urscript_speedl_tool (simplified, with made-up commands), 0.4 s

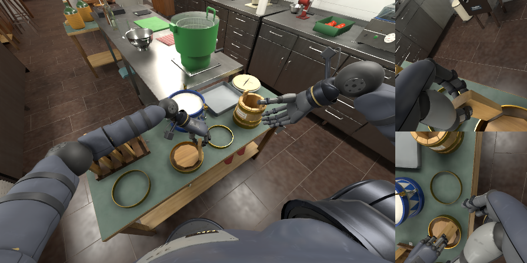R 222 353 357, -87 45 19, 48 83 27, 96, tips 15 -12 123, 21 106 124, 4 106 125, -13 107 122, -28 104 102. L 10 560 356, 7 100 -1, -99 7 10, 12, tips 15 -33 124, 23 -61 125, 6 -60 125, -10 -42 56, -22 -42 51. Base. Head -14 53. Camera 1529, 0 80 60, 100 0 0

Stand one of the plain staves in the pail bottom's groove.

right: speedl(in_tool([0.000, 0.000, 0.000, 0.00, 0.00, 0.00]), a=5)
right: rq_move(0)
right: set_thumb([0.000, 0.000, 0.000])
right: set_index([0.000, 0.000, 0.000])
right: set_middle([0.000, 0.000, 0.000])
right: set_ring([0.000, 0.000, 0.000])
right: set_little([0.000, 0.000, 0.000])
left: speedl(in_tool([-0.004, 0.001, 0.017, -0.05, 0.01, 0.05]), a=5)
left: rq_move(255)
left: set_thumb([-0.003, -0.002, 0.000])
left: set_index([0.000, 0.000, 0.000])
left: set_middle([0.000, 0.000, 0.000])
left: set_ring([0.000, 0.000, 0.000])
left: set_little([0.000, 0.000, 0.000])
set_base([0.000, 0.000, 0.000])
set_head([0.00, 0.00])
